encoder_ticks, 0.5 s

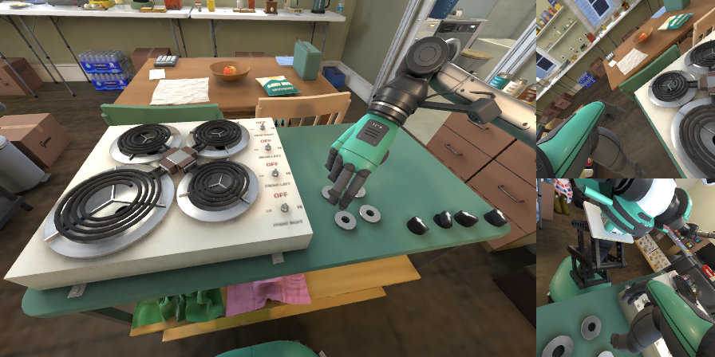R joints 85 68 -61 111 125 -98 -79, 399 -224 911, 0 1 -100, -60 80 0, 59, tips 15 10 124, 24 84 125, 6 84 125, -10 40 66, -21 39 60. L joints 89 82 -47 109 81 -84 25, 517 377 1025, 0 0 -100, -100 0 0, 96, tips 15 12 123, 21 -106 124, 4 -106 125, -13 -107 122, -28 -104 102. Torso joints 155. Base. Head -10 33. Camera 193 -19 1193, 67 -14 -73, -17 -99 4
3019,2821,1354,3306,3467,934,1150,59,15,10,124,24,84,125,6,84,125,-10,40,66,-21,39,60,3063,2982,1512,3293,2973,1091,2335,96,15,12,123,21,-106,124,4,-106,125,-13,-107,122,-28,-104,102,155,0,0,2048,1935,2423

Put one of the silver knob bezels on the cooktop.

3017,2824,1355,3305,3468,934,1145,59,15,10,124,24,84,125,7,84,125,-11,40,66,-21,39,59,3065,2979,1512,3295,2970,1087,2338,96,15,12,123,21,-106,124,4,-106,125,-13,-107,122,-28,-104,102,155,0,-30,2049,1935,2423
